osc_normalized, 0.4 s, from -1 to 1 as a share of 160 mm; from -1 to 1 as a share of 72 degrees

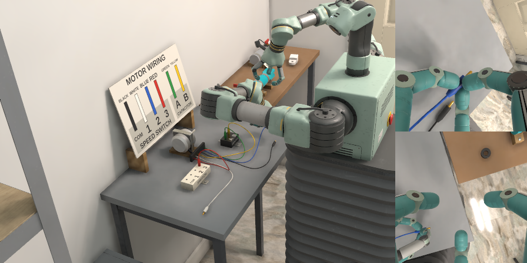R 465 -339 190, 33 -10 -94, -70 -69 -17, 60, tips 0 -37 139, 33 19 140, -33 19 139. L 408 -216 50, -4 -50 -87, -6 -86 50, 6, tips 0 10 131, 10 -5 132, -11 -5 133. Base. Camera -302 1339 1076, 48 -71 -52, -86 -51 -9

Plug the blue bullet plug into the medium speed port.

[0.000, 0.000, 0.000, 0.000, 0.000, 0.000, 0.16, 0.000, 0.000, 0.000, 0.000, 0.000, 0.000, 0.000, 0.000, 0.000, 0.118, 0.354, 0.185, 0.076, -0.033, 0.122, 1.00, 0.000, 0.007, 0.006, 0.000, 0.000, 0.000, 0.002, -0.007, -0.005, 0.000, 0.000, 0.000]
